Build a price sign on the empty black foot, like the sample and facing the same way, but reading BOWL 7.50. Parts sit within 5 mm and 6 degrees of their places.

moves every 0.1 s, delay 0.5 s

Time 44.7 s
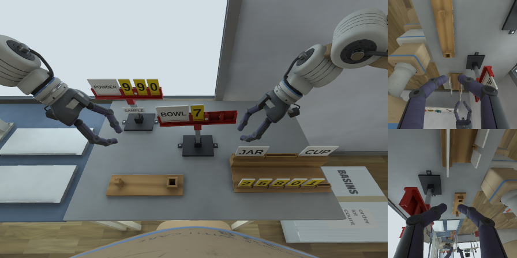C553 R539602321453588491502491400020t500481646i500518647e613527291 L445591314550586492503508600020t500519646i500482646e374520278 E500553

R522539481500500501500
R511537490e501513497
R504530496
R500516499
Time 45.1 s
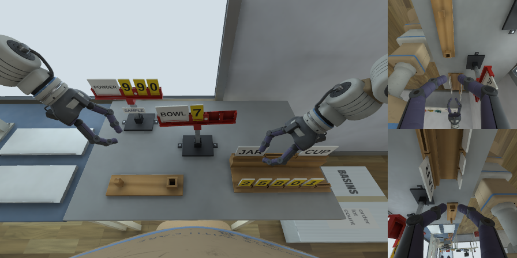C553 R555611307451587492502492400020t500481646i500518647e628533276 L445591314550586492503508600020t500519646i500482646e374521278 E500553

hold
hold
hold
hold
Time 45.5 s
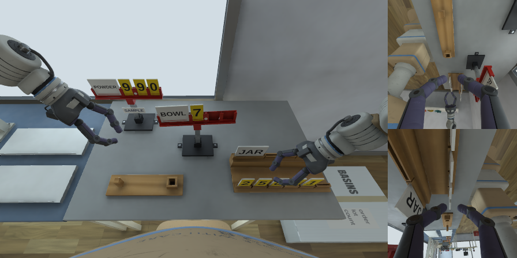C553 R565627299450586492502492400020t500481646i500518647e633540268 L445591314550586492503508600020t500519646i500482646e374520278 E500553

hold
R499499500
R498498500
R498498500
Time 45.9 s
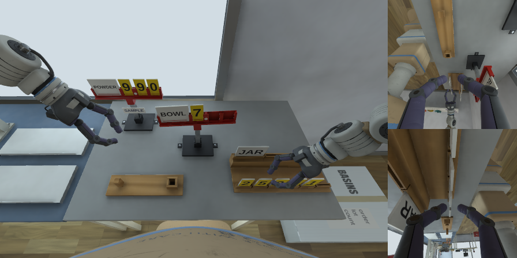C553 R565631299450586492502492400020t500481646i500518647e633542269 L445591314550586492503508600020t500519646i500482646e374520278 E500553

hold
hold
R496506499
R493514499t500505500i500494499
R493517499
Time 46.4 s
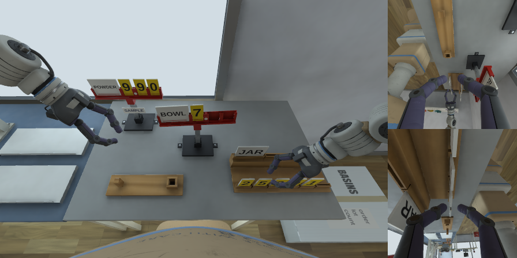C553 R565631299450586493502493400020t500481646i500518647e632542269 L445591314550586492503508600020t500519646i500482646e374520278 E500553

R495516499t500505500i500494500
R498515499t500505500i500495500
R500513498t500505500i500496500
R500507498t500505500i500495500
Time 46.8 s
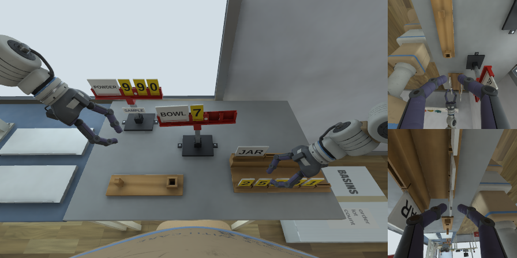C553 R564632300450586493502493400020t500481646i500518647e632542270 L445591314550586492503508600020t500519646i500482646e374520278 E500553

R500501499t500505500i500495500
Rt500505498i500491496
Rt500515491i500475485
R500497499t500525484i500462473
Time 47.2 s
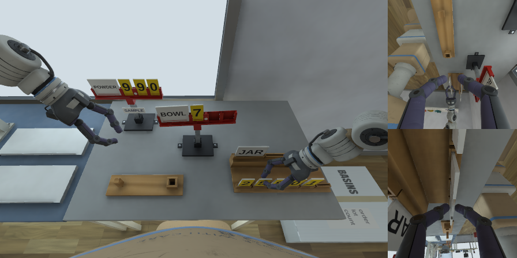C553 R562640300450586492502492400007t500487646i500511647e630547273 L445591314550586492503508600020t500519646i500482646e374520278 E500553

R500486499t500527482i500461471
R500473499t500527483i500461471
R499460499
R499452499
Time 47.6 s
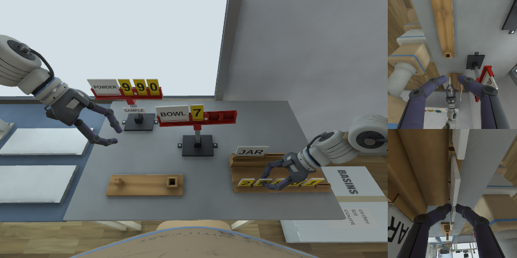C553 R562642299450586493502493400001t500491646i500509647e629548273 L445591314550586492503508600020t500519646i500482646e374520278 E500553

R498448501e505475496
R496448503
R491450509
R484454515500500499500
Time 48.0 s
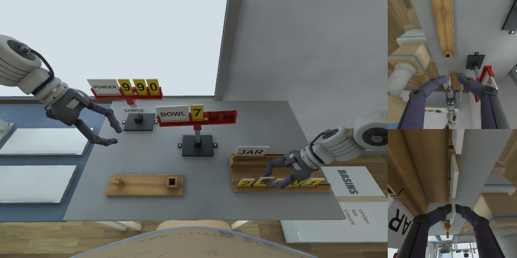C553 R562636299450586493502493400000t500493645i500507646e631545272 L445591314550586492503508600020t500519646i500482646e374520278 E500553

R477460521
R473467526499499499500
R470473531499499498500
R468477532500500498500
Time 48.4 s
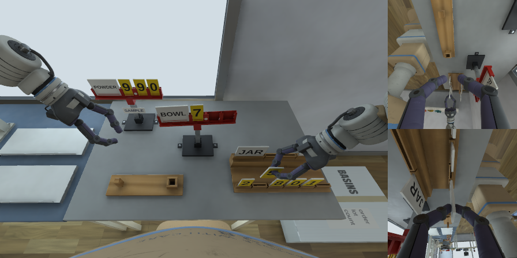C553 R562616300450586493502493400000t500493645i500507646e633536269 L445591314550586492503508600020t500519646i500482646e374521278 E500553

R466478533e462482531
R467478532501500499500
R468478532501500498500
R468479533
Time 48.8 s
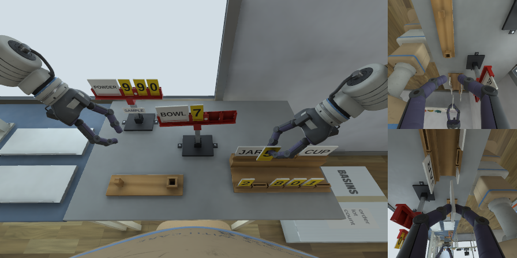C553 R553599309452587493502493400000t500493645i500507646e627528277 L445592314550586492503508600020t500519646i500482646e374521278 E500553

R468480533501501499500
R469483532501501499500
R473490527501500499500
R476497522501500499500
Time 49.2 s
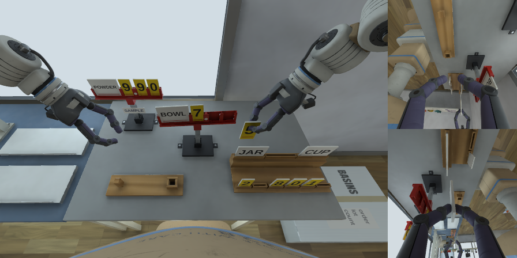C553 R539590324454588492502492400000t500493645i500507646e611520290 L445591314550586492503508600020t500519646i500482646e374520278 E500553

R481504517
R486508512
R493506505
hold
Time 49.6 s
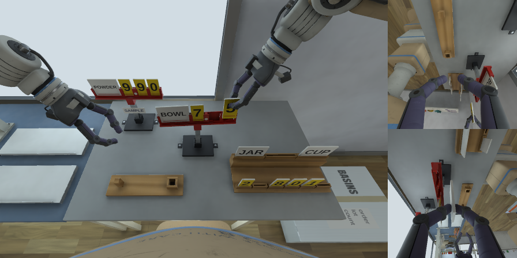C553 R526582338456589492501492400000t500493645i500507646e591514299 L446591314550586492503508600020t500519646i500482646e374520278 E500553

R501499498
hold
hold
hold
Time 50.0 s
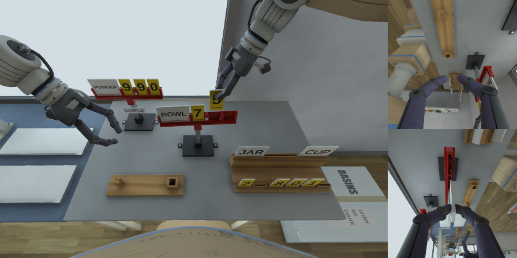C553 R517583346457590492502492400000t500493645i500507646e576514302 L446592314550586492503508600020t500519646i500482646e374520278 E500553

R502499498
R503499497
hold
hold
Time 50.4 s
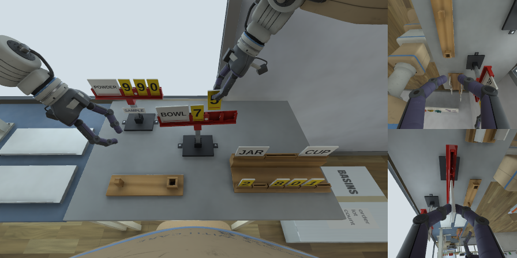C553 R516584347457590493501493400000t500493645i500507646e575515302 L446591314550586492503508600020t500519646i500482646e374520278 E500553

hold
R501503498499499500500
R502508499498497501500
R502513499
R503516498
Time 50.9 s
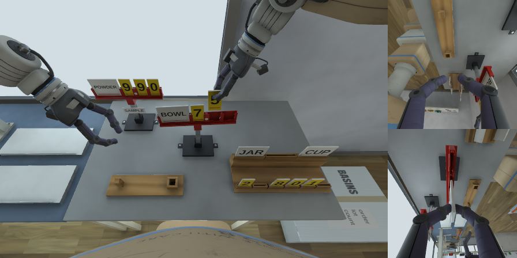C553 R517584346457590493501493400000t500493645i500507646e576515302 L446591314550586492503508600020t500519646i500482646e374520278 E500553

R503518497500499500500
R503519497
R502519498
R502516498t500520489i500468480
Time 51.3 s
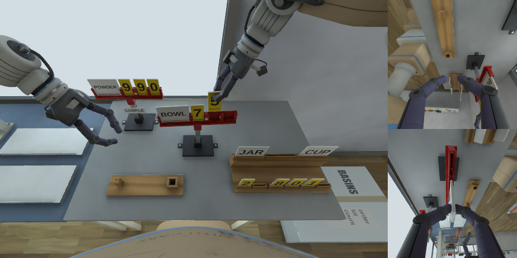C553 R517586347457590491503491400000t500493645i500507646e575516303 L446591314550586492503508600020t500519646i500482646e374520278 E500553

R502509498t500507497i500488495
Rt500499500i500501500
Rt500497500i500503500
Rt500496500i500504500
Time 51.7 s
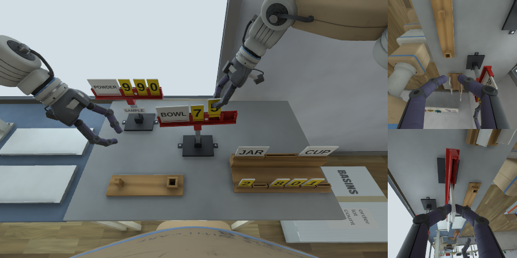C553 R517594346456589489505491401000t500493645i500507646e575521304 L446591314550586492503508600020t500519646i500482646e374520278 E500553

Rt500492500i500508500
hold
Ri500505500
Rt500499501
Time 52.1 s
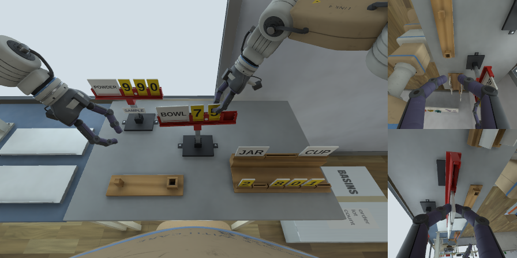C553 R518598347456589490505491401001t500491645i500508646e576524304 L446591314550586492503508600020t500519646i500482646e374520277 E500553

hold
hold
hold
hold
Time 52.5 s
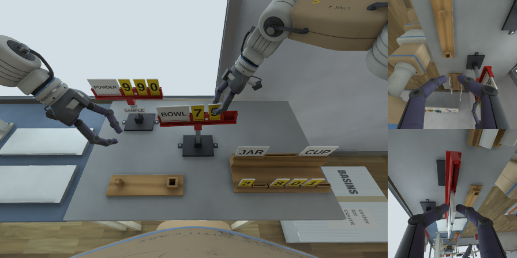C553 R518599347457589490505491401015t500484645i500515646e576524304 L446591314550586492503508600020t500519646i500482646e374520277 E500553

R506486498
R511472497t500499500i500501500
R520467493
R529472487
R538490479500501501500
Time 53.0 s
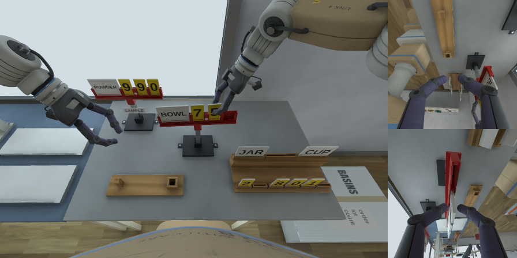C553 R518599347457589490505491401018t500483646i500517646e576524304 L446591314550586492503508600020t500519646i500482646e374520277 E500553

R543507473
R545517470500500501500
R544519470500500501500
R544519470e545511476
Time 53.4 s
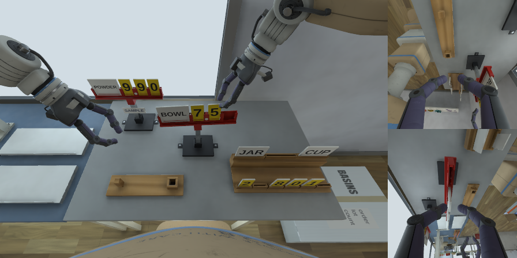C553 R523588345456589490505491400020t500482646i500518646e580518303 L446591314550586492503508600020t500519646i500482646e374520277 E500553

R543518470499500501500e540509474
R543518471499500502500
R543518471
R544519470500500501500
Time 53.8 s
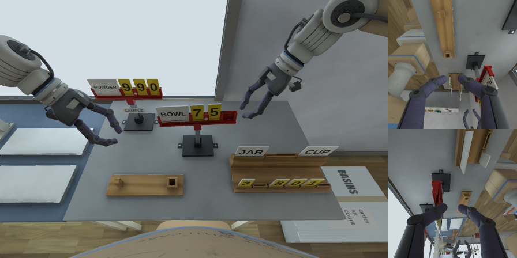C553 R541592335455589491504492400020t500482646i500518646e601519296 L445591314550586492503508600020t500519646i500482646e374520278 E500553

R543519471
R543519471500501501500
R542518471
R543520471
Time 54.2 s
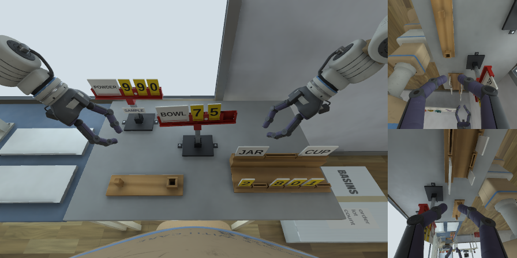C553 R559600323453588491503492400020t500482646i500518646e620524284 L445591314550586492503508600020t500519646i500482646e374521278 E500553

R540523473500500501500
R533531477
R523538483
R512537491
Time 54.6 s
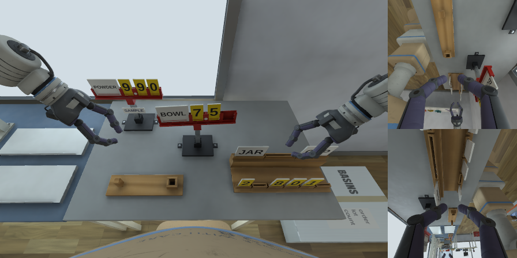C553 R578608311451587492502493400020t500482646i500518646e632530269 L445591314550586492503508600020t500519646i500482646e374521278 E500553

R504530497
R500516499
hold
hold
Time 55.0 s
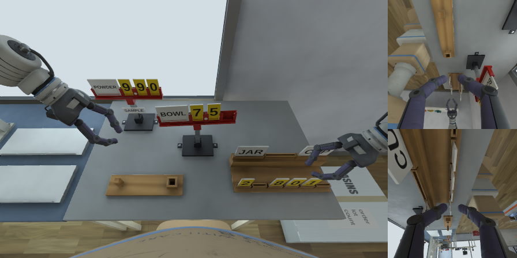C553 R593620301450586492502493400020t500482646i500518646e638535257 L445591314550586492503508600020t500519646i500482646e374521278 E500553

R499498499
hold
hold
R499498500
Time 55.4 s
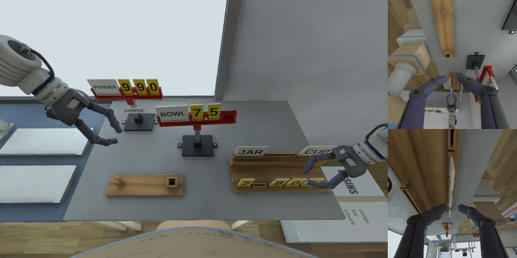C553 R595631299450586492503492400020t500482646i500518646e638539258 L445591314550586492503508600020t500519646i500482646e374520278 E500553

R498498501
hold
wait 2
R495506498e497500505
R492513498t500506500i500495500e496502509
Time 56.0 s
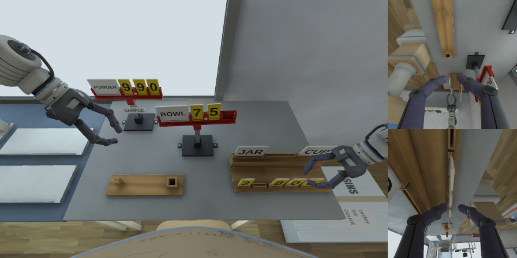C553 R595631299450586492502493400020t500482646i500518646e638539258 L445591314550586492503508600020t500519646i500482646e374520278 E500553

R493516499
R496515499501501500500t500506500
R497513499t500506500i500495500
R499512499t500506500i500495500
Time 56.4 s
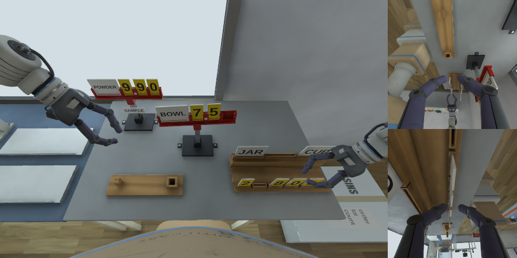C553 R595631300450586492502493400020t500482646i500518646e638539259 L445591314550586492503508600020t500519646i500482646e374521278 E500553

R500507499t500506500i500495500
Rt500501500i500498500
Rt500511494i500484492
Rt500521487i500469481
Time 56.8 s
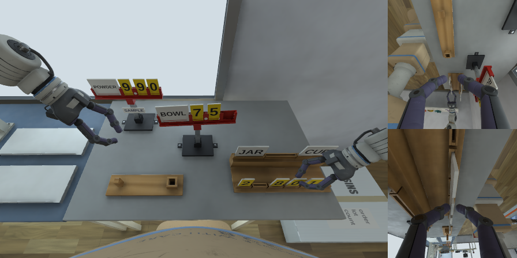C553 R592639299450586493502493400009t500488646i500514646e636541262 L445591314550586492503508600020t500519646i500482646e374520278 E500553

R499497499t500529481i500460471
R499486499t500527482
R499472499
R500460499i500460472
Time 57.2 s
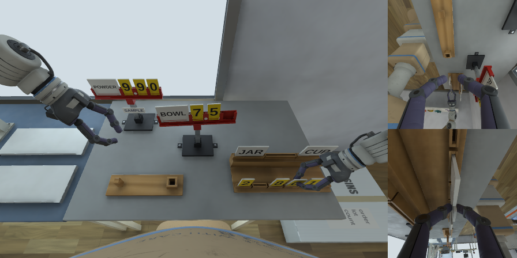C553 R592641300450586493502493400002t500492647i500511647e636542263 L445591314550586492503508600020t500519646i500482646e374520278 E500553

R499452499
R497448501
R494448503
R488450507499499500500
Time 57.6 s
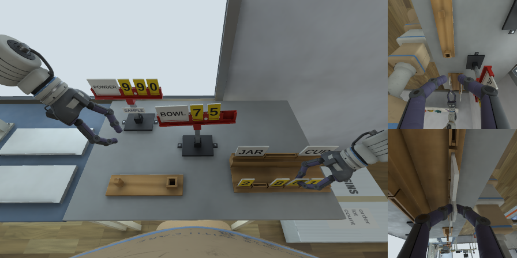C553 R592638300450586493502493400000t500495645i500510646e636542262 L445591314550586492503508600020t500519646i500482646e374520278 E500553

R480454513e493482516
R472461519499499499500
R466469524
R462476526500500499500
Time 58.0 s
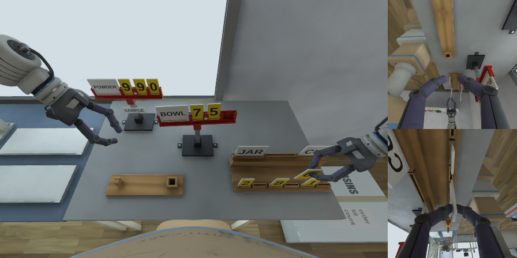C553 R592618300450587494501494400000t500495645i500510646e639536255 L445591314550586492503508600020t500519646i500482646e374520278 E500553

R461479527
R461480527500500499500
R461481527
R460481527500500499500
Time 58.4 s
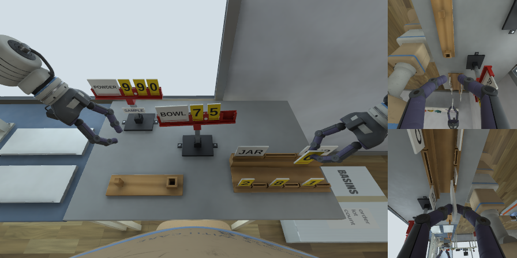C553 R583601307452587493502493400000t500495645i500509646e637529260 L445591314550586492503508600020t500519646i500482646e374520278 E500553

R460481527e464484532
R461481527501501499500
R461481528501501499500
R462483527501500499500
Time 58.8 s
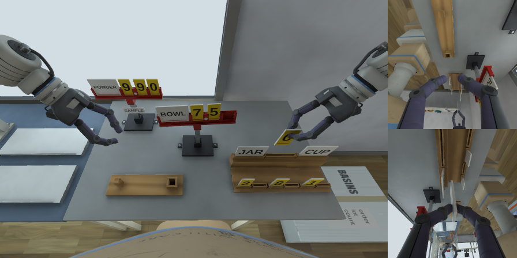C553 R566592319453588492502493400000t500495645i500509646e628523274 L445591314550586492503508600020t500519646i500482646e374520278 E500553

R463485526501500499500
R468491523
R473498519
R480505515
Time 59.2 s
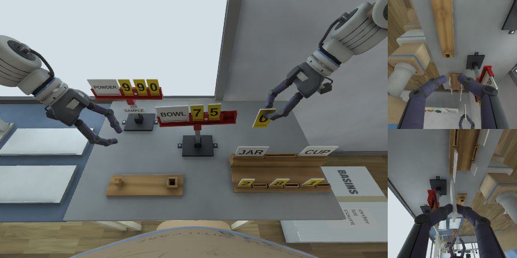C553 R550585331455589492501492400000t500495645i500509646e614517288 L445592314550586492503508600020t500519646i500482646e374520278 E500553

R484508512501500500500
R492506506
hold
R501499498
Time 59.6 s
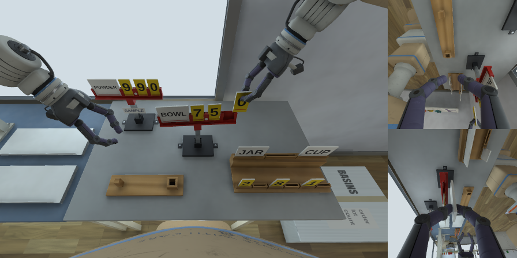C553 R535580342456590492502492400000t500495645i500509646e595513297 L446592314550586492503508600020t500519646i500482646e374520278 E500553

hold
hold
hold
R502500498
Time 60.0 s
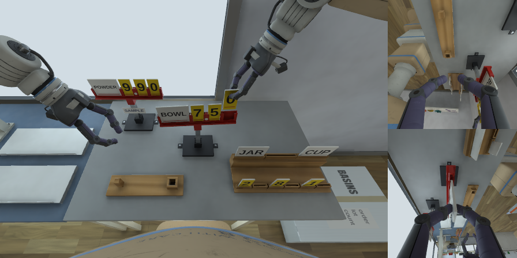C553 R529583347456590493502493400000t500495645i500509646e585514300 L446592314550586492503508600020t500519646i500482646e374521277 E500553

R503500497
hold
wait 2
R501503499498500500500t500526484i500460471
R501508500497500499500
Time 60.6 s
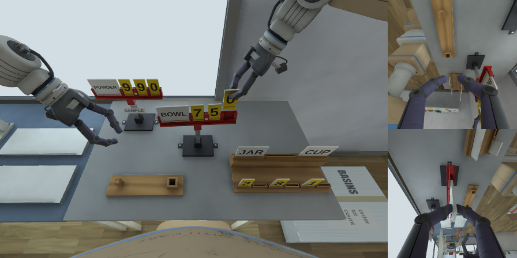C553 R529583347456590493502493400000t500495645i500509646e585514300 L446592314550586492503508600020t500519646i500482646e374521278 E500553

R502512500
R502515499499499500500
R503515498
R504516498500500501500
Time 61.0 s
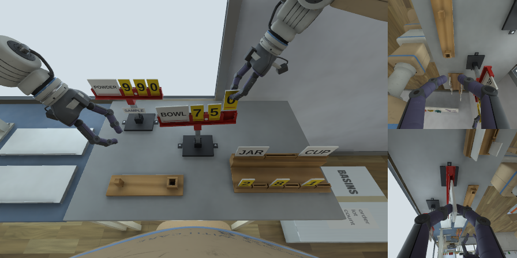C553 R529583347456590493502493400000t500495645i500509646e586514300 L446592314550586492503508600020t500519646i500482646e374521278 E500553

R506516498500500502500
R507516498500500504500
R507515498501500505500
R507513498500500504500t500520489i500468480
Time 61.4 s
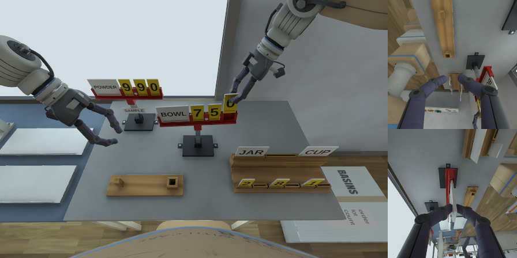C553 R530588347457590490502490401000t500495645i500509646e583517302 L446592314550586492503508600020t500519646i500482646e374521277 E500553

R505507498500500502500t500507497i500488495
Rt500499500i500501500
Rt500497500i500503500
Rt500496500i500504500
